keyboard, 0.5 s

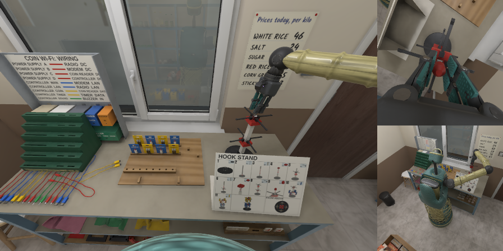R 344 373 596, -11 99 -1, -21 -2 98, 25. Base. Camera 771, 0 63 78, 100 0 0

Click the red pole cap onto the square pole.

> a1 f5 w2 k1 l1 x24
